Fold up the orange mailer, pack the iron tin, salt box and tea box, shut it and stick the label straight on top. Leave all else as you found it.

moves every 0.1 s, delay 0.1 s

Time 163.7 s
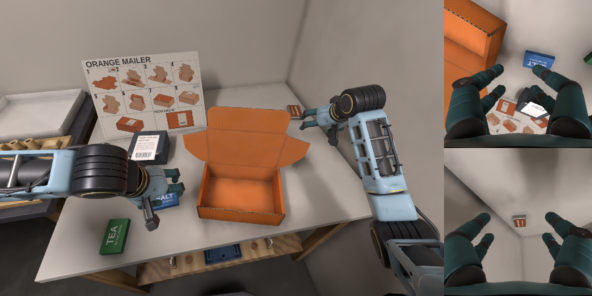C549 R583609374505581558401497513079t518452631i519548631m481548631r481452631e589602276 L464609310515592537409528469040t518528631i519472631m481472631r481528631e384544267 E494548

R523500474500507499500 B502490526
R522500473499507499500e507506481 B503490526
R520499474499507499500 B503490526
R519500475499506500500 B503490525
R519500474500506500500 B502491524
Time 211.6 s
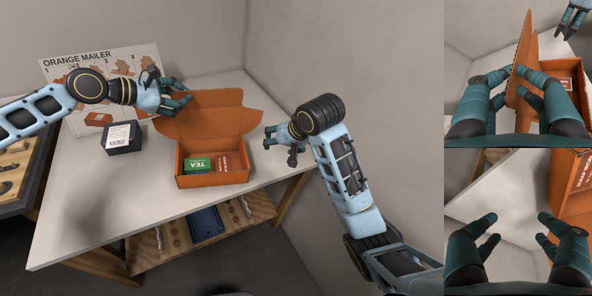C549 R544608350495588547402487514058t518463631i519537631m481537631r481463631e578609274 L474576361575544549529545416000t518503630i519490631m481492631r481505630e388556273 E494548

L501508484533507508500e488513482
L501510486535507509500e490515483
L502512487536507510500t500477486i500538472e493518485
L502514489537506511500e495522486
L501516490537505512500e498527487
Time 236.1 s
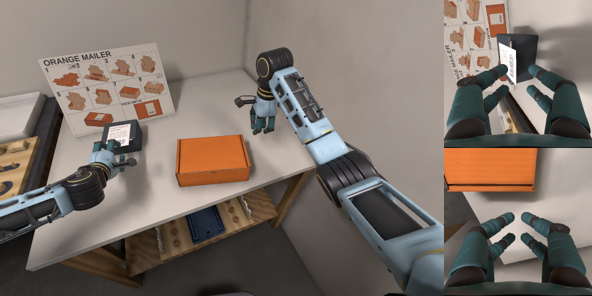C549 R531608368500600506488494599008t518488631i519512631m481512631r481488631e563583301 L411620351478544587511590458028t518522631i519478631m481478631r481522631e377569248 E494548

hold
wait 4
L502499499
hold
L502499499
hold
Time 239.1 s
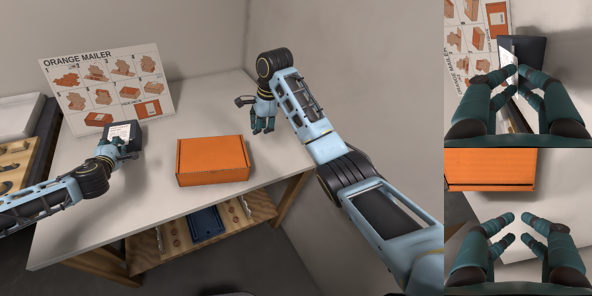C549 R531608368500600506488494599008t518488631i519512631m481512631r481488631e562583302 L409622360479542588510591459000t518506632i519491632m481491632r481507632e379573253 E494548

L501492498
L501489497r500489494
L502483494i500513494
L503477491i500513494
L503473490t500493497e494487494
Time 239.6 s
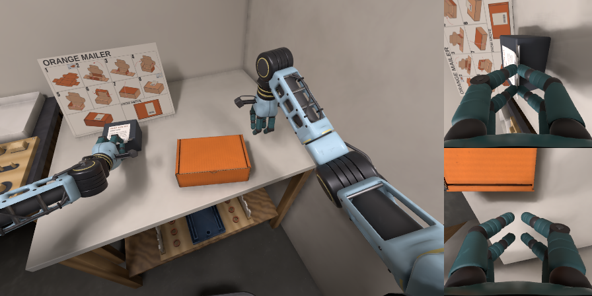C549 R531608368500600505488495599008t518488631i519512631m481512631r481488631e563583301 L409620359479543588510590459000t518504630i519493631m481492630r481504630e379572251 E494548

L502471491r500491496e494486494
L502469492e494486493
L502466493e494487492
L503466493e495488493
L502470495
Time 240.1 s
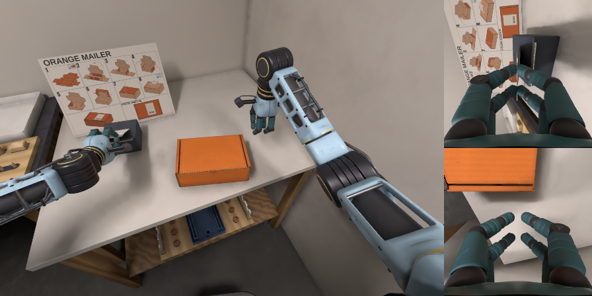C549 R531608368500600506488494599008t518488631i519512631m481512631r481488631e563583301 L410608356479543588510590459000t518504630i519493631m481493630r481504630e376566249 E494548

L502479497
L501489498
hold
hold
hold
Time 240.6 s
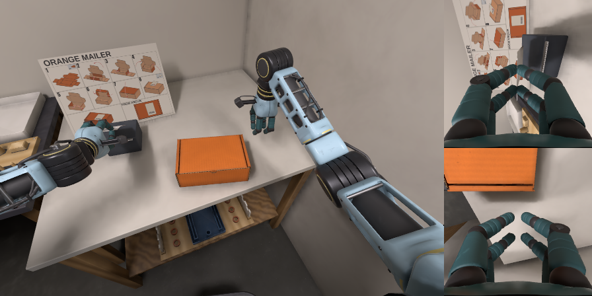C549 R531609368500600506488494599008t518488631i519512631m481512631r481488631e562583301 L410601355479543588510590459000t518504630i519493631m481493630r481504630e375564247 E494548

hold
R501499496500501500500 L515499498501501500500
R502499493 L530499496
L550499493500502500500
R502500495500501500500 L562499491500503500500
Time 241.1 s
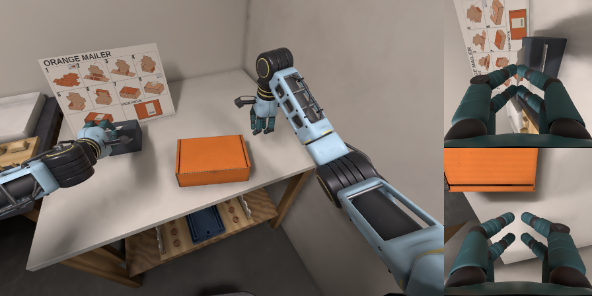C549 R531608368500600506488494599008t518488631i519512631m481512631r481488631e563583301 L414601355479542588510591459000t518504630i519493631m481493630r481504630e376565249 E494548

L571499490500504500500e521517538
L574499490e527518543
L576499490500503500500e532518546
L576499489500503500500e538519546
L576499489500504500500e544518545
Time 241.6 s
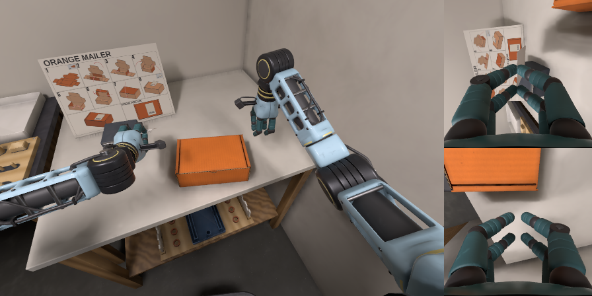C549 R531608367500600506489494599008t518488631i519512631m481512631r481488631e563584301 L440601352483542589508591459000t518504630i519493631m481493630r481504630e384571263 E494548

L576499489e548518543
L576499489500504500500e553517540
L576499489e557515537
L576499489500504500500e560513533
L574499489500504500500e561510528
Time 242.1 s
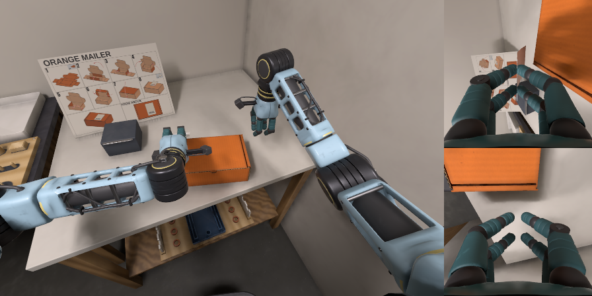C549 R531608367500600506489494599008t518488631i519512631m481512631r481488631e563584301 L470601348487542590506591458000t518504630i519493631m481493630r481504630e403578280 E494548

L566499490e556508521
L555499491500503500500t500494497i500514493e547505515
L536499493
hold
hold
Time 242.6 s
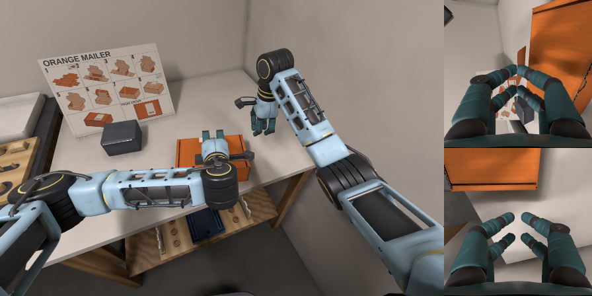C549 R531608367500600506489494599008t518488631i519512631m481512631r481488631e563584301 L494600345489542590504591458000t518504630i519493631m481493630r481504630e424581288 E494548

hold
hold
hold
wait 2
L498500499
hold
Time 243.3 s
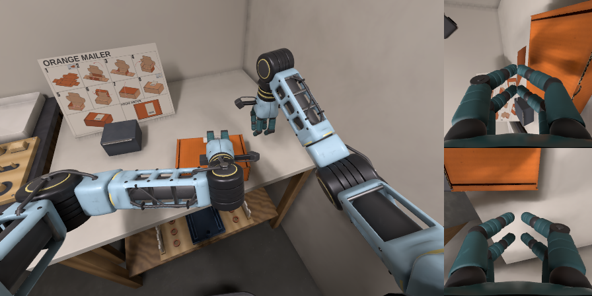C549 R531608367500600506489494599008t518488631i519512631m481512631r481488631e563584301 L496600344490542590504591458000t518505630i519493631m481493630r481504630e425581289 E494548

hold
hold
hold
L500505498t500495498i500511494m500510495r500494497
L499511497t500496499i500510496m500509496r500495498
L499518496t500497499i500509496m500508496r500496498
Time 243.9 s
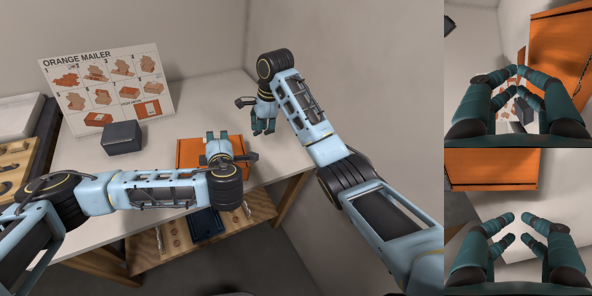C549 R531608367500600506489494599008t518488631i519512631m481512631r481488631e563584301 L496601344490542590504591458000t518505630i519493631m481493630r481505630e425582289 E494548

R498500499 L499521495t500497499i500508497m500507497r500497499
R487500497 L500521494t500498499i500507497m500506497
R473501496 L500520493m500505498r500497499
R456502493 L500518492
R443503491 L500517492i500506497m500504498r500498499
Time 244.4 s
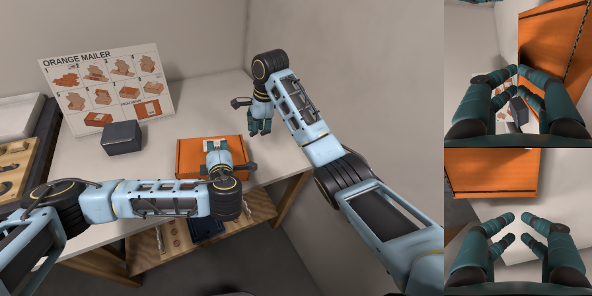C549 R527609366500600505489495599008t518488631i519512631m481512631r481488631e561584301 L496609343490542590504591458000t518505631i519493631m481493630r481506630e425585287 E494548

R436503490 L500515493e500504498
R433504490 L500512495
R436506490 L500508496
R442510491
R459516493
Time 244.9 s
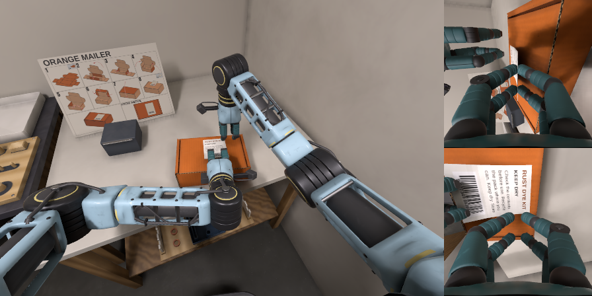C549 R502611363500600505489495599008t518488631i519512631m481512631r481488631e546581301 L496614341490542590504591458000t518505631i519493631m481493630r481506630e425587286 E494548

R476521495 Lt500498500i500504498m500503499
R491521497 L501498500t500499500i500501500m500501500r500499500
R498518498 L501496501t500501500i500499500m500499500r500501500
R500512499 L500495502t500503500i500497500m500497500r500503500
R500509499 L500494502t500505500i500495500m500495500r500506500
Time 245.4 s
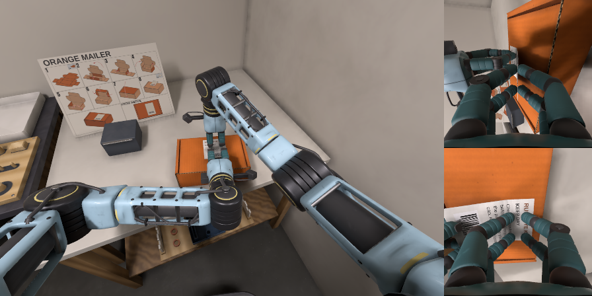C549 R494618362500600505489495599008t518488631i519512631m481512631r481488631e539581300 L496614341490542590504591458000t518506631i519492631m481492630r481507631e425587286 E494548

Lt500515499i500489500m500488500r500514500
Lt500515499i500490500m500491501r500515500
Rr500499501 Lt500513499m500493501r500513500
Rt500498501 Lt500507499r500509499
Li500502499m500501499r500502499
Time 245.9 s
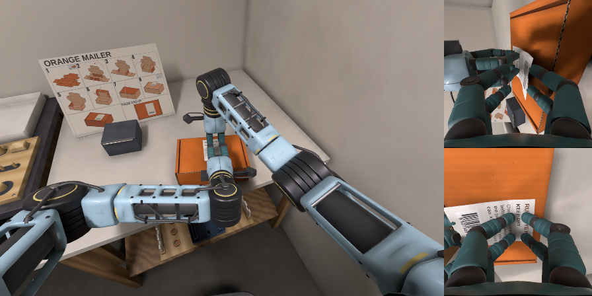C549 R494618362499600506489494599008t518489631i519513631m481512631r481489630e539581300 L496613342490542590504591458028t518525631i519481631m481481631r481523631e425587287 E494548

Rt501498501 Lt500495499i500507498m500506498r500493498
Lt500494500r500491499
Rr500498502 Li500504499
hold
L500499497m500500501r500498500
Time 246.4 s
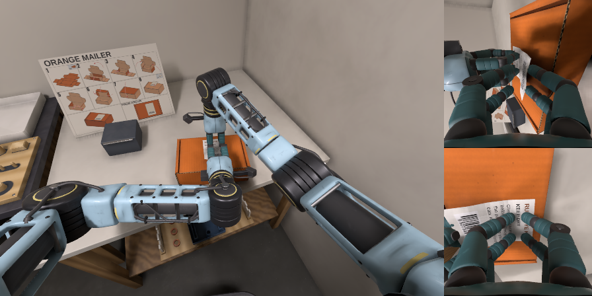C549 R494618362499600506489494599008t519488631i519512631m481512631r481489631e539581300 L496613342490542590504591458018t518521630i519486629m481486629r481519630e425587287 E494548

Rt501497502r500497502 L500499496i500499501r500500501
L501499494m500499501
L501499493
L501499492
Rr500497502 L501499491
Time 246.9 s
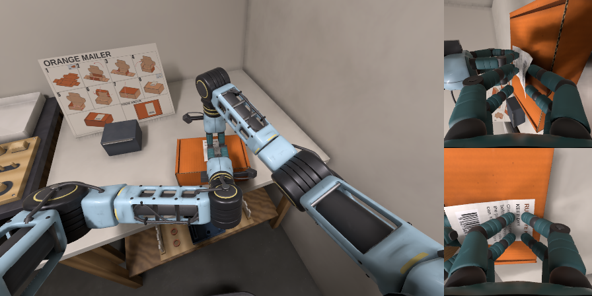C549 R494618362500600505489495599008t519488631i519512631m481512631r481488631e539581300 L496613341490542590504591458020t518522631i519485630m481485630r481520631e425587286 E494548

Rt500497501 L501499490t500499500
Rr500497501 L502499490m500499500
L501499491t500502501i500492501m500492501r500502499
L501500496
Lr500503500
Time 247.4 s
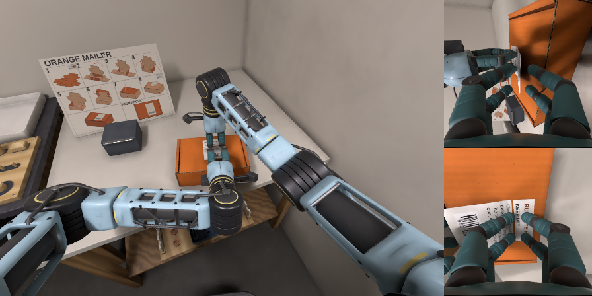C549 R494618362500600506489494599008t519488631i519513631m481512631r481488631e539581301 L496612338490542590504591458023t518522631i519482631m481482631r481521631e425587287 E494548

L500500499i500497500m500497500
Rt500497502r500496502
hold
R500500500500500500500
hold
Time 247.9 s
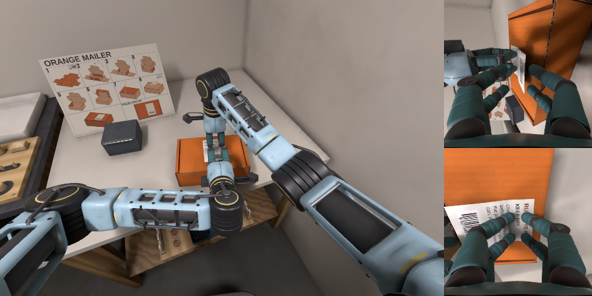C549 R494618362499600505489495599008t519488631i519513631m481512631r481488631e539581300 L496612338490542590504591458029t518523632i519478631m481477631r481523631e425588287 E494548

hold
hold
hold
Rt500498500
Rr500498500
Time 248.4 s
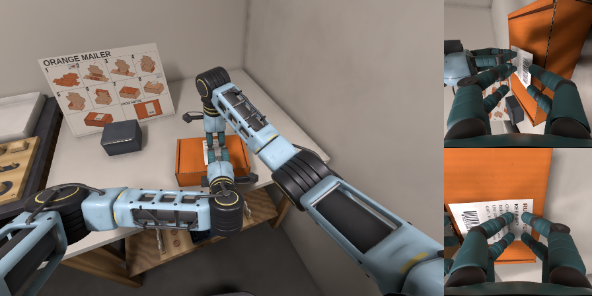C549 R494618362499600505489495599010t519487632i519513631m481512631r481487632e539581300 L496612337490542590504591458029t518523632i519477631m481477631r481523631e425588286 E494548

Rt500499500
hold
hold
L500499497
Rr500499500 L500498494r500501500
Rt501500500 L489494487
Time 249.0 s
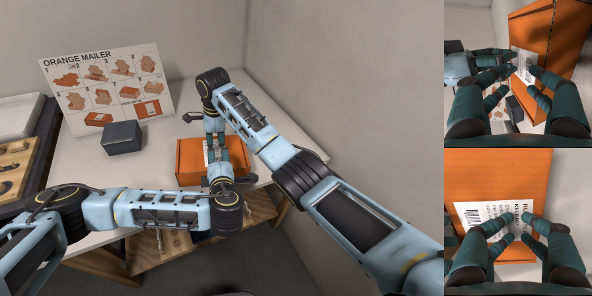C549 R494618362499600505489495599010t518486632i519513631m481512631r481486631e539581300 L496612337490542590504591458029t518523632i519477631m481477631r481523631e425588286 E494548

Rt500501500 L472488479t500502500i500498500m500498500r500502500
L454485478497502500500t500506500i500494500m500494500r500505500e450490487
Rr500500501 L441484482493505500500e433481479
Rr500500501 L433486491489508500500e422471469
Rr500501500 L430487498485511501500e418463458
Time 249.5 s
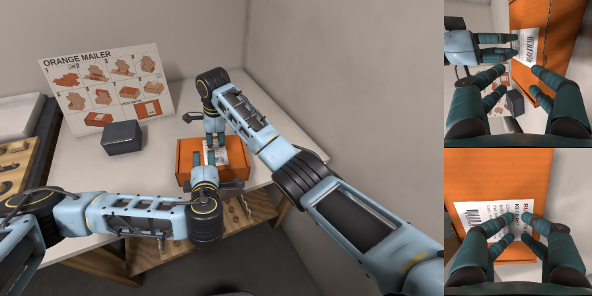C549 R494618362499600505489495599009t519487631i519513631m481512631r481486631e539581300 L485609331493545589503589455038t518528632i519473631m481473631r481527631e413585282 E494548

R501498497t500500499 L428488502482512501500e420456447
R502493493 L429489504481513501500e428454439
R503493483 L435489504483513500500e444456439
R505497471 L444489503485511500500e459463446
R505504471 L461491501490508499500e475473461
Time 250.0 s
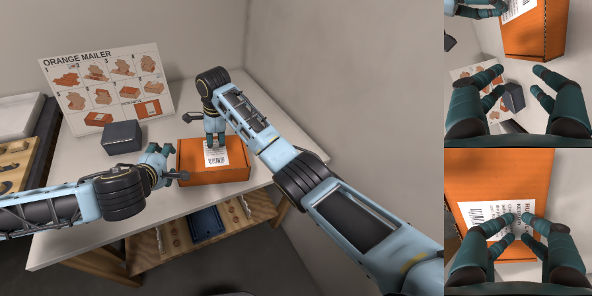C549 R494616360500600505489494599009t518487631i519513631m481512631r481487631e541582299 L458605331505564577493577436041t518529632i519472631m481471631r481528631e384570263 E494548

R504511479t500500501
R503514490 L492497500
R502514496
R502513498
Rt500497501i500501500m500502501r500497501
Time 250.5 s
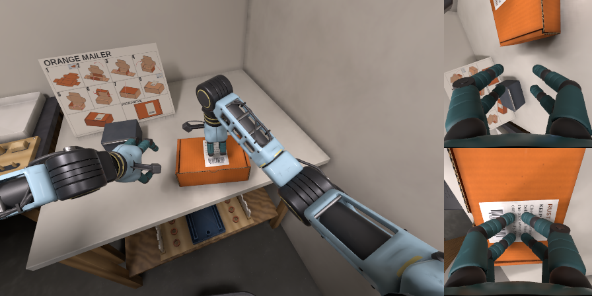C549 R495618353499600506489494599008t518489631i519513631m481512631r481489630e543590297 L448603332511570570489571431041t518529632i519472631m481471631r481528631e377563253 E494548

R501508500t500496501i500501500m500502500r500495501
R501502500t500497501i500499500m500501500r500496501
R502496494t500496502r500496502
R503491485t500498501i500498500m500499500r500499501e510502501
R504492476t500501499i500496498m500496498r500503499e518504501
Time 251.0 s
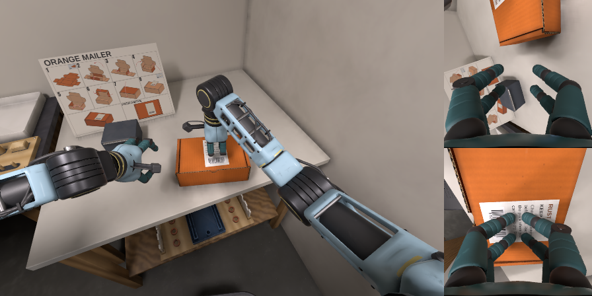C549 R495618353499600506489494599008t518489630i519513631m481513631r481488630e543590296 L448603332511570570489571430041t518529632i519472631m481471631r481528631e377563253 E494548

R504496472t500501500i500499500m500500501r500501500e521505500
R504505477i500501501m500501501e518505499
R503511486t500499501r500498501e514503500
R502513494e510501501
R501512498e507499502
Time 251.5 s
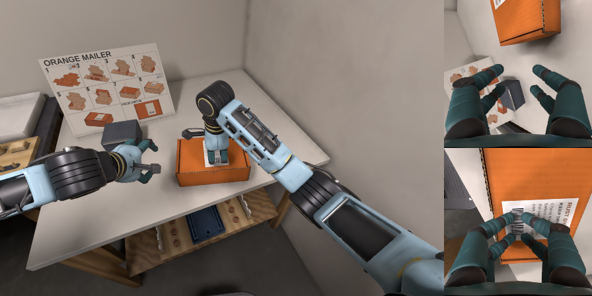C549 R496618345500600506489494599008t518488631i519512631m481512631r481488631e550592296 L448603332511570570489571430041t518529632i519472631m481471631r481528631e377563253 E494548

R501511499e505500501
Ri500499500
Rt500498501
R501511500t500497501r500497501
hold
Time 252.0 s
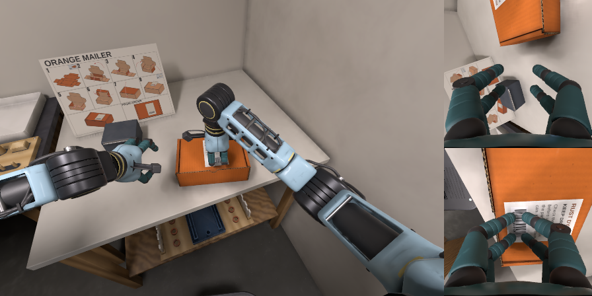C549 R496619345499600506489494599008t518489630i519513631m481512631r481489630e552591298 L448603332511570570489571430041t518529632i519472631m481471631r481528631e377563254 E494548

hold
Rr500497502
Rt501497502r500496502
Rt501496502i500498500
L501500502
Rr500496503
Rr500495503
hold
Rt500495503
Rr500494503
hold
R501502500t501494503e504497502
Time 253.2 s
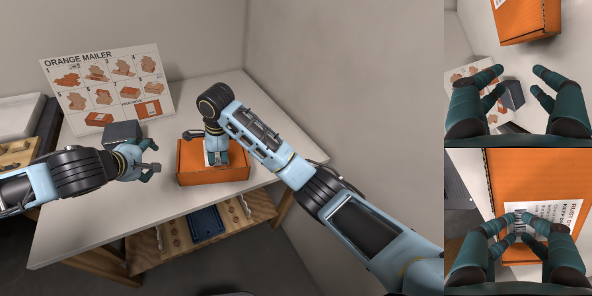C549 R496619345499600506489494599006t519489631i519512631m481513631r481489631e552591298 L448603333511570570489571431041t518529632i519472631m481471631r481528631e377563254 E494548

R502489500t501491502i500502500m500502500r500491503e508487508
R511476501502499500500t501477501i500515500m500515500r500477502e521479513
R524463500505496501500t500474499i500517500m500516500r500473500e537472516
R542464500508492502500t499489499m500512500r500488499e558471512
R557473501509488503500t499501499r500499498e574471504
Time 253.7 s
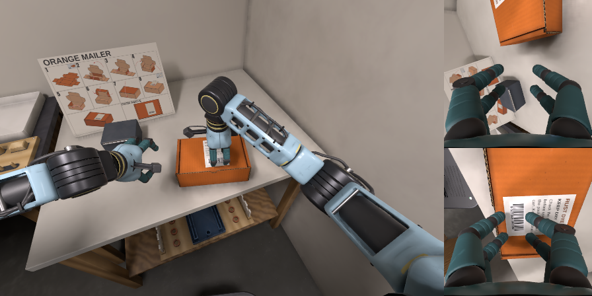C549 R498613344499600507488493599036t519469632i519522631m481523631r481471633e558586299 L448604332511570570490571430041t518529632i519472631m481471631r481528631e378563253 E494548

R566483502510486503500t500506500r500505499e584471493
R570489503511485503500r500504499e583475482
R571491502511485503500e578481472
R571491502511485503500
R565492502510486503500
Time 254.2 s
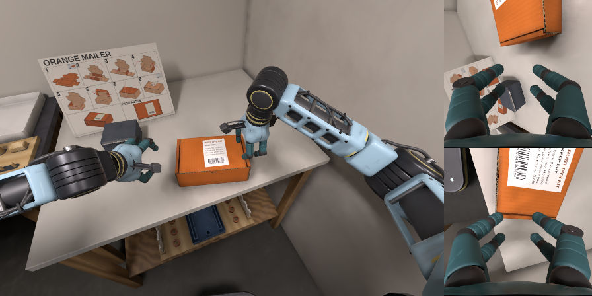C549 R521606346493597521471477593041t519471631i519528631m481528631r481471631e588576297 L448603332511570570489571430041t518529632i519472631m481471631r481528631e377563253 E494548

R556493502509488503500
R539495502506492502500
R522497501
R509498500502498500500
hold
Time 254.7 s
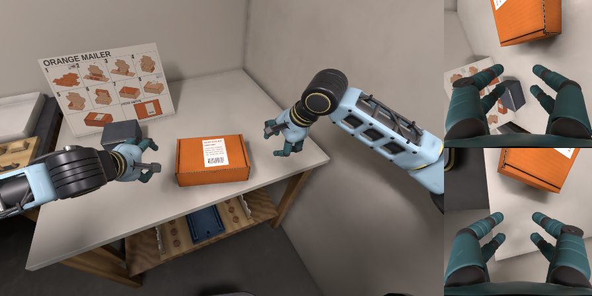C549 R541603347485594530459466585041t519471631i519528631m481528631r481471631e606573284 L448603332511570570489571430041t518529632i519472631m481471631r481528631e377563253 E494548

hold
hold
R501500499
hold
hold
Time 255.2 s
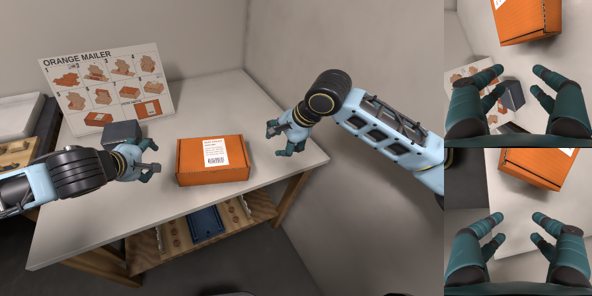C549 R542603347485594531458465584041t519471631i519528631m481528631r481471631e607573284 L448603332511570570489571430041t518529632i519472631m481471631r481528631e377563253 E494548

hold
hold
hold
hold
hold
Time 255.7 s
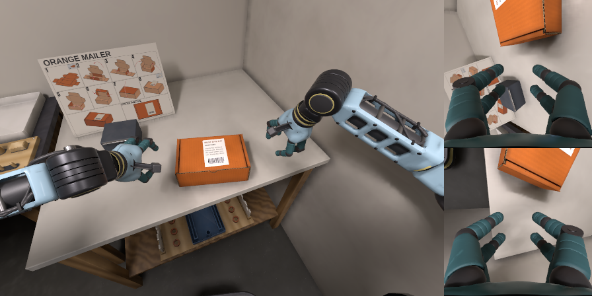C549 R542603347485594531459465584041t519471631i519528631m481528631r481471631e607572283 L448603332511570570489571430041t518529632i519472631m481471631r481528631e377563253 E494548

done
